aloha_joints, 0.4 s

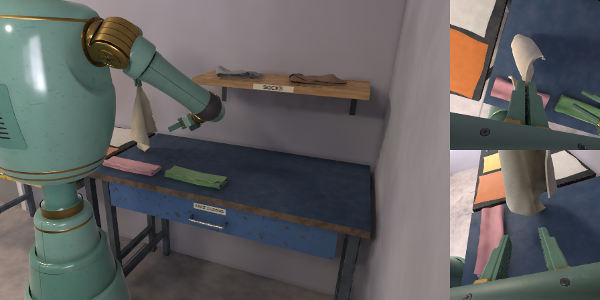R joints 45 36 -57 68 136 -68 -68, 507 -129 951, 7 87 -50, 100 -8 0, 39. L joints 92 16 -89 76 115 -106 100, 546 66 1113, 14 1 -99, 11 -99 0, 3. Torso joints 441. Base. Camera -701 -826 1390, 87 34 -36, 37 -93 2
[1.604, 0.274, -1.546, 1.322, 2.008, -1.852, 1.746, 0.03, 0.788, 0.623, -0.989, 1.188, 2.378, -1.192, -1.188, 0.35, 0.441, 0.000, 0.000, 0.000]

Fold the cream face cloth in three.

[1.604, 0.274, -1.546, 1.322, 2.008, -1.852, 1.747, 0.04, 0.788, 0.623, -0.989, 1.188, 2.378, -1.192, -1.188, 0.35, 0.441, 0.000, 0.000, 0.000]
